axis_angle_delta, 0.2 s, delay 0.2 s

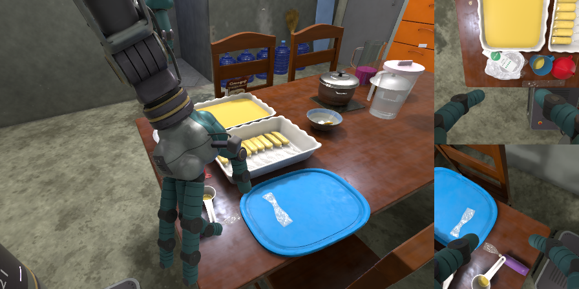R 617 -58 197, 31 -29 -90, -86 -49 -14, 93, tips 0 -67 232, 37 161 209, 0 54 234, -37 161 209. L 669 566 376, 0 0 -100, 0 -100 0, 93, tips 0 68 232, 37 -162 209, 0 -54 234, -37 -162 209. Camera 462 -353 619, 33 73 -60, 90 -43 -3

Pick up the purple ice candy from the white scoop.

right position: -1.9 2.2 -2.6; rotation: -0.13 0.16 0.98 25.3; gripper: 10.0; thumb: 0.0 0.2 0.0; index: 0.0 0.4 -0.3; middle: 0.0 0.8 0.1; ring: 0.0 0.4 -0.3
left position: 0.0 0.0 0.0; rotation: 0.50 -0.82 0.29 0.1; gripper: 9.9; thumb: 0.0 -0.3 0.0; index: 0.0 -0.3 -0.3; middle: 0.0 -0.9 0.1; ring: 0.0 -0.3 -0.3
